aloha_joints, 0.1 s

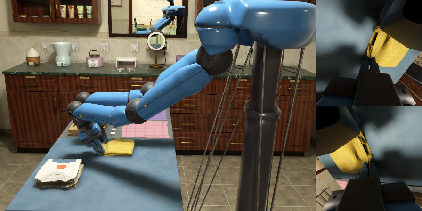R joints -8 44 44 5 -114 -79, 574 -125 17, -43 2 -90, 90 -2 -43, 8. L joints -19 45 42 17 -108 -48, 555 -14 18, -41 -14 -90, -84 -32 44, 9. Torso joints 632. Base. Camera 91 1227 644, 15 -94 -30, -99 -17 2
[-0.337, 0.793, 0.740, 0.288, -1.883, -0.832, 0.10, -0.145, 0.774, 0.775, 0.089, -1.990, -1.381, 0.09, 0.632, 0.000, 0.000, 0.000]

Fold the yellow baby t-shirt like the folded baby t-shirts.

[-0.331, 0.832, 0.648, 0.305, -1.869, -0.844, 0.05, -0.146, 0.817, 0.680, 0.088, -1.980, -1.381, 0.03, 0.631, 0.000, 0.000, 0.000]
